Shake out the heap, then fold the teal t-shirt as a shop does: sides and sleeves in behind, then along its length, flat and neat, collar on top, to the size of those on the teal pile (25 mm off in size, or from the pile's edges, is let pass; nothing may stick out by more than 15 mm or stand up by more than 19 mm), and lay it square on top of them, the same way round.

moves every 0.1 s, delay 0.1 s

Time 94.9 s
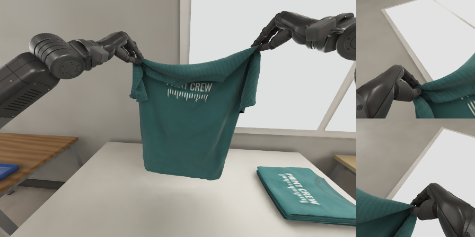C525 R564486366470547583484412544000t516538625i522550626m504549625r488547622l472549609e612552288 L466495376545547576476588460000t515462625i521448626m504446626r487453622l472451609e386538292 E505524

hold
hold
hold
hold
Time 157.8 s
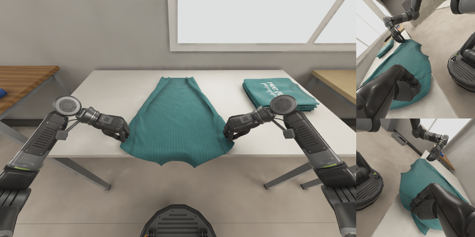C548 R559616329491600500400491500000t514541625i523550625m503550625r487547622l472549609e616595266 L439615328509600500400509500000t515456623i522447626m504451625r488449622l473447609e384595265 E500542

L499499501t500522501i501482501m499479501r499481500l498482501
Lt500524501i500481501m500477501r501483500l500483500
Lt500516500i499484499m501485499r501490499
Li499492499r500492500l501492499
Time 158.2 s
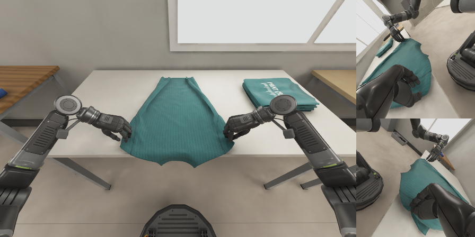C548 R559616329491600500400491500000t514541625i523550625m503550625r487547622l472549609e616595266 L439615328507600500400507500027t514474624i523433627m503432626r487433622l471432610e384595265 E500542

hold
hold
Lt501500500i499501499m500501500
hold
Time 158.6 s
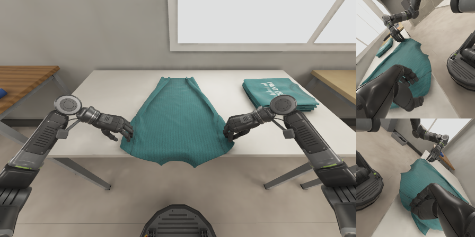C548 R559616329491600500400491500000t514541625i523550625m503550625r487547622l472549609e616595266 L439615328507600500400507500042t514481624i522425626m504425625r487426622l472424609e384595265 E500542

L499502500
L498506501
L497508501
hold
L499503500
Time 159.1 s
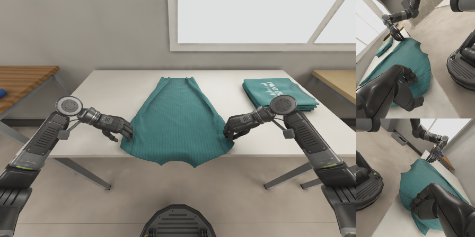C548 R559616329491600500400491500000t514541625i523550625m503550625r487547622l472549609e616595266 L438618329507600500400507500040t515481624i521426625m504426625r487425622l472424609e384595265 E500542

L500505500
L501508499
L501507499
L500504499
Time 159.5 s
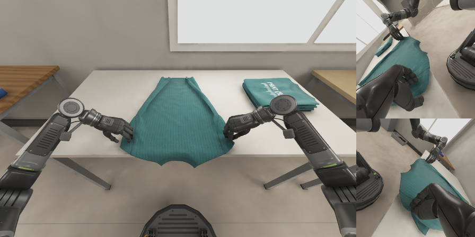C548 R559616329491600500400491500000t514541625i523550625m503550625r487547622l472549609e616595266 L438620329507600500400507500040t515481624i521426625m504426625r487425622l472424609e384596264 E500542

hold
L500501499
Lt500499501
Lm500499500
hold
Lt500495500i500504500m500505500r500506500l500506500
L501501499t500494500m500505500
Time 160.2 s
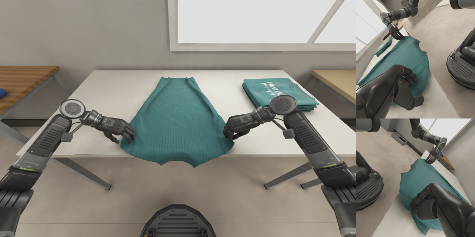C548 R559616329491600500400491500000t514541625i523550625m503550625r487547622l472549609e616595266 L438621329507600500400507499040t515481625i521426625m504425625r487425622l472424609e385596264 E500542

Li500504500m500505500r500506500
L502501499t500494500i500504500m500505500r500506500l500505500
L502501499t500495499i500504500m500505500r500506500l500505500
L502501499t500494499i500504500m500505500r500506500l501505500
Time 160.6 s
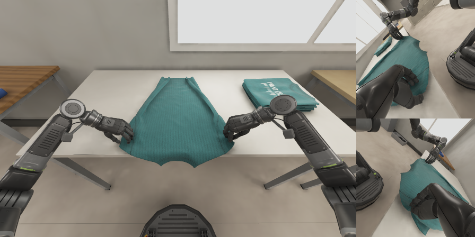C548 R559616329491600500400491500000t514541625i523550625m503550625r487547622l472549609e616595266 L438621329507600500400507499030t515476625i521431625m504431625r487432622l472430609e385596264 E500542

Lt500495500i500504500m500505500r500506500l501505500
L501500499i500504500m500505500r500506500l500505500
L501500499t500497500i500504500m500505500r500506500l500505500
Lt500495500i500504500m500505500r500506500l500505500
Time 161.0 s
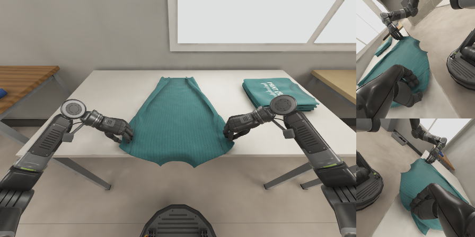C548 R559616329491600500400491500000t514541625i523550625m503550625r487547622l472549609e616595266 L439621329507600500400507500020t515471625i521436625m504436625r487440622l473437609e385597264 E500542

L501500499t500495500i500504500m500505500r500506500l500505500
L501500499t499495500i500504500m500505500r500506499l500505500
Lt499495500i500504500m500505500r500507499l500505500
Lt500494500i500504500m500506500r501506500l500505500
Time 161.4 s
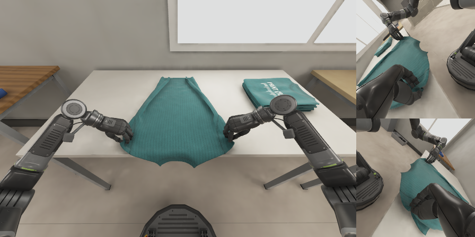C548 R559616329491600500400491500000t514541625i523550625m503550625r487547622l472549609e616595266 L439621329508600500400508500010t515466625i521441625m504441626r487447622l472443609e385597265 E500542

Lt500494500i500505500m500506500l500505500
Lt500493499i500505500m501506499l500505500
Lt500492499i500506500m501501499
Li500507499
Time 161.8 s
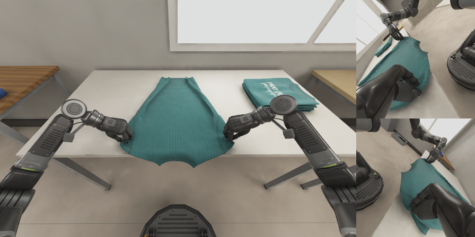C548 R559616329491600500400491500000t514541625i523550625m503550625r487547622l472549609e616595266 L440621329508600500400508500003t515463625i521444626m503445626r488453622l472449609e385597265 E500542

Lt500497499i500508498
Lt500490497m500503499
Lt502477491i499513495m500507498
Lt503465483i498519491m500510495
Lt504462481i498521490m501511495
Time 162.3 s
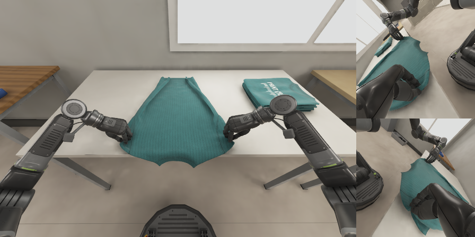C548 R559616329491600500400491500000t514541625i523550625m503550625r487547622l472549609e616595266 L440621329508600500400508500000t516461625i522446626m504446626r488453622l472451609e385597265 E500542

hold
hold
hold
L501495499
L501490499
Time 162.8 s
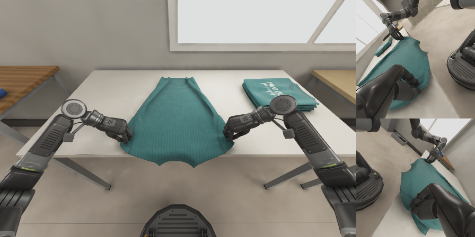C548 R559616329491600500400491500000t514541625i523550625m503550625r487547622l472549609e616595266 L440621329508600500400508500000t515460625i521446627m505447625r488453622l472451609e385597265 E500542

L502486500
L502485500
L501489499
hold
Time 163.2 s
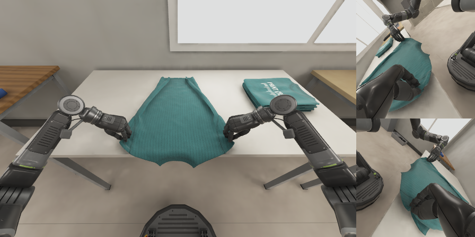C548 R559616329491600500400491500000t514541625i523550625m503550625r487547622l472549609e616595266 L440616329507600500400507500000t515460625i521446627m505447625r488453622l472451609e385596266 E500542

hold
hold
R498495499 L502495499
R496491499 L504491499
R494486499 L506486499500500499500
